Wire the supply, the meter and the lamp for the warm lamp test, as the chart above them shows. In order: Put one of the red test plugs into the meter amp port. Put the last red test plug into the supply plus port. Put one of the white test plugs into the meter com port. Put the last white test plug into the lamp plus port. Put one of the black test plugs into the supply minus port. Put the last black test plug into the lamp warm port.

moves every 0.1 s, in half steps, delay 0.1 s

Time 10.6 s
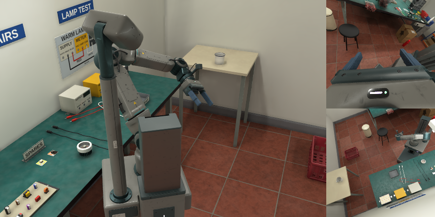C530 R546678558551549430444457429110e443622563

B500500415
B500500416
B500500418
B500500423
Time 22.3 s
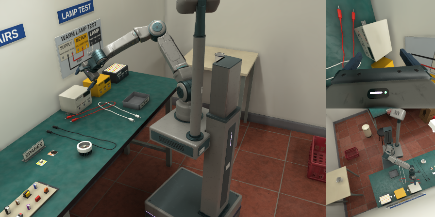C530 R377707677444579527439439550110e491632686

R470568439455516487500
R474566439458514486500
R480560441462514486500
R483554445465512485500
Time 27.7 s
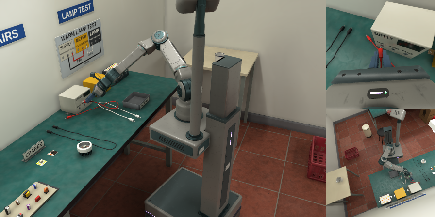C530 R384732670427569498497501600011e495652705

R566502600500524500500e580500528
R565502602501524498500e577500522
R562502603503522499500e573496516
R558510603500522500500
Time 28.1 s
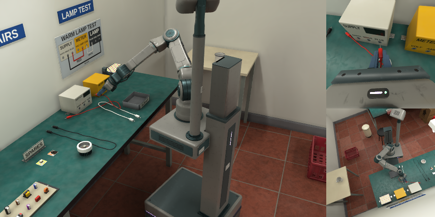C530 R398732691428569510514500599011e512652711

R552520607500522500500
R540532609500524500500
R531540605500524500500
R520542589500524500500
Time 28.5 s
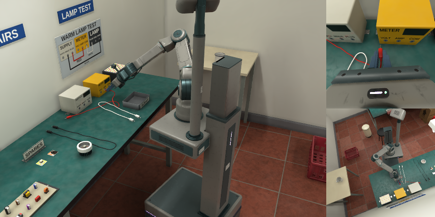C530 R409737714431569522530500595011e524654714

R513536571503522499500
R505522539
R503508514500504500500
hold
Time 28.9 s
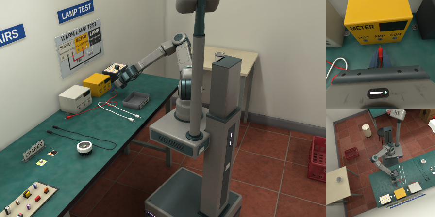C530 R411744726434569530541500591011e526661717

hold
R499500497
hold
R498500499
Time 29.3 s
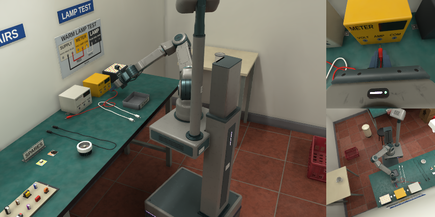C530 R411744726434569530542500591011e526661717

R494500504
R489502504
R488502503
R489502504e492512503
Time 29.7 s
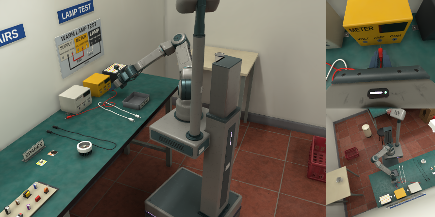C530 R410744726434569530542500591011e525661717

R489502504e492512503
R489502504
R489500504
R489500504
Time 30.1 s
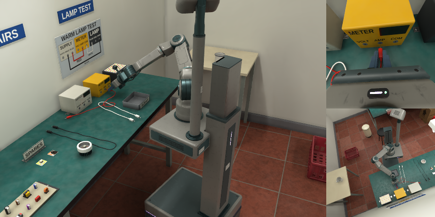C530 R408744727434569530542500591011e524663718

R489500506
R489500504
R489500504
R489500506
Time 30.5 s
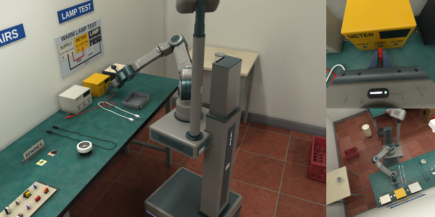C530 R406744728434569530542500591011e521663718

R487500505
R487500505
R486500507
R483500508
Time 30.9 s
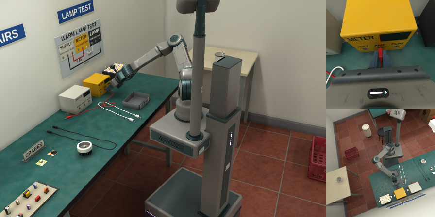C530 R404744729434569530542500591011e520662717

R483500508
R481500509
R478500510
R473500512
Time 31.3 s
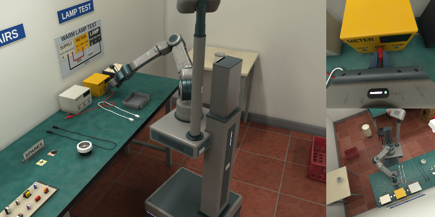C530 R403744729435570529542500591011e518662717

R497504501500500500500
R500502500501500503500
hold
hold
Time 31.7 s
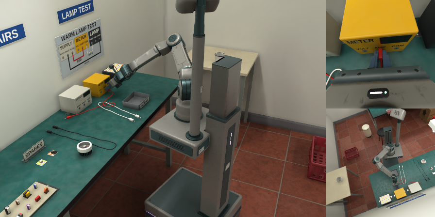C530 R403744730435570530542500591011e518661717

hold
R500500500
hold
R500500500501500503500
R503498499
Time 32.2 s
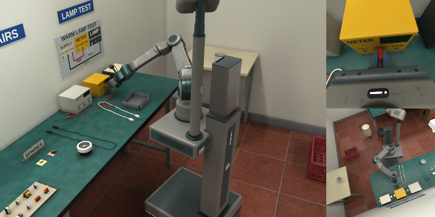C530 R403744730435570530542500591011e518662717

hold
R503498497
hold
hold
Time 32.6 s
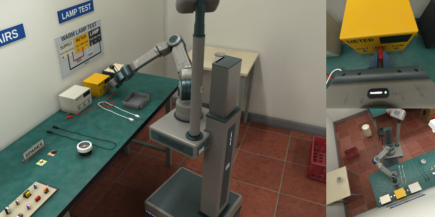C530 R403744730434569530542500591011e519663717

R500498500
hold
hold
hold
R502498501502500501515
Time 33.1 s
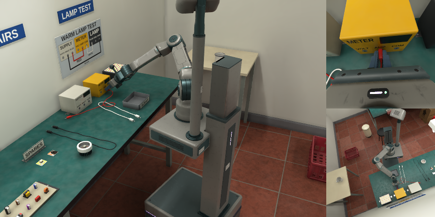C530 R403744730434569530542500591011e519663717

hold
hold
hold
R501498498
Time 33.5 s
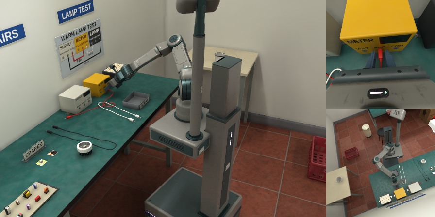C530 R403744730434568531542500591026e519663717

R516476487
R533450475501498498500
R532442457504488491500
R515452441506478481520
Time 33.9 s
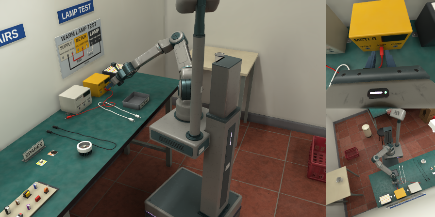C530 R407737726434569530541499591026e522658716

R493470430508472477500e456412440
R479484421508472475500e444436448
R475494422508472475500e442460458
R472496423508472475500
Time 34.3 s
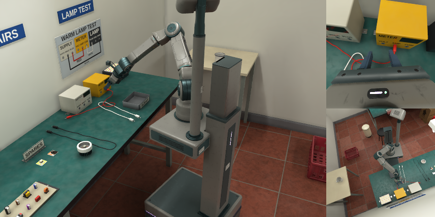C530 R405732711441578522521488597046e515640705

R472496425508472477500
R472496425508472477500
R472498423508470477500
R472498423508470477500
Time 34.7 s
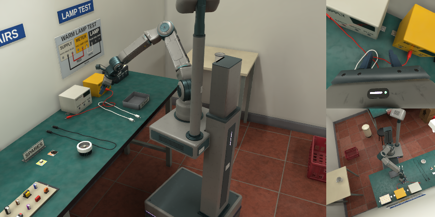C530 R400731698450585517502482598046e504637698

R473496425508472477500
R472496425510472478500e444520484
R472496425510472478500
R473496425508472477500
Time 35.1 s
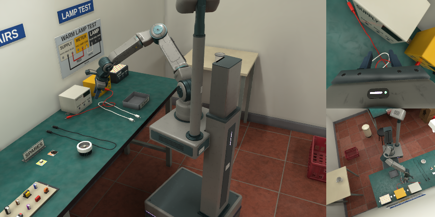C530 R394730682462591513478478595046e493640695

R473494425508472477500
R473496427508472477500
R470496428510472478500
R467498429510472478500
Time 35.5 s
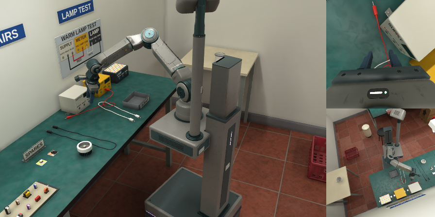C530 R387729664477597512453478585046e480644689

R458500436510472478500
R450504444508472477500
R441508459508472477500
R433512473510472478500
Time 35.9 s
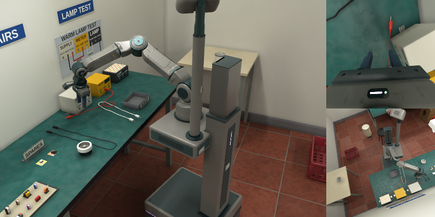C530 R378729651491599514433483572046e464651678

R429520489510472478500
R429526498509474480500
R441534505507480483500
R457538510505486489500
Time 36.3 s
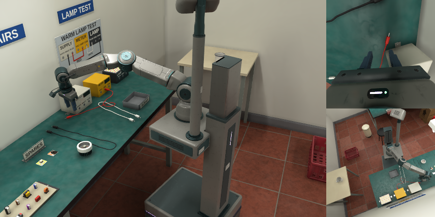C530 R365733649503598519419491559046e448666661

R476528509
R491510507502498501500
R498498504
hold
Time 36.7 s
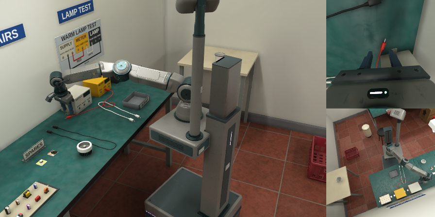C530 R359738650506598521415494553046e442676651

R499502502500500500488
R494522508
R488544512501502503500
R486554512
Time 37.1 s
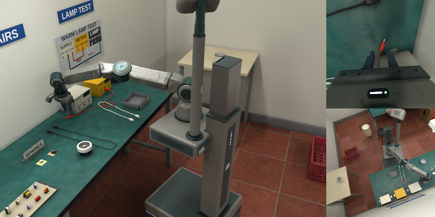C530 R358741651506598521415494553034e442677650

R492546508
R497532501
R499518502
hold
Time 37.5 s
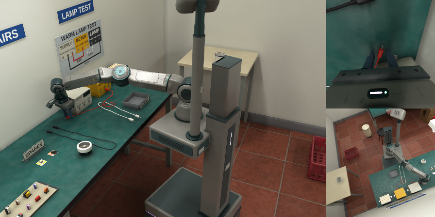C530 R357749652505598521416493554034e440683649

hold
hold
R500500500500500500466
hold
hold
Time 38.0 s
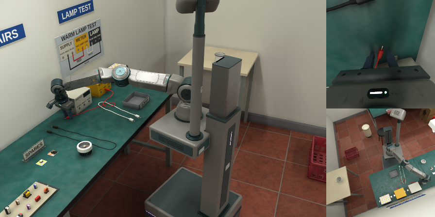C530 R357750652505598522416493554034e440684650

hold
hold
hold
R514484488
R525470478500504500500
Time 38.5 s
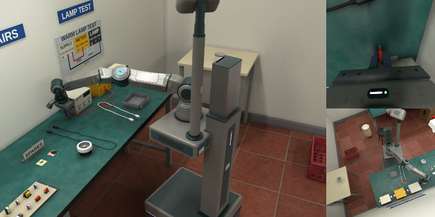C530 R357750652505598521416493554011e440684649

R531466479500516500500
R529480482499530497500
R530490487499536497500
R531492489500536500500
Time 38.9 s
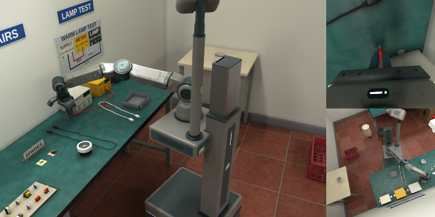C530 R363745648509598520425493565011e443676654

R532494492500536500500
R532498492500536500500
R532500492500534500500
R533500495500534500500
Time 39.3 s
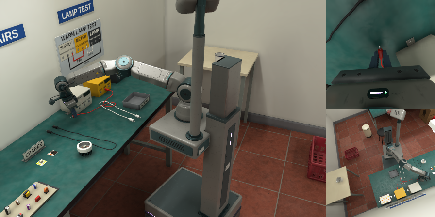C530 R369744646513598518444492583011e445673658

R532504492499536497500
R529508493499536497500
R525514491500536500500
R523518492500534500500
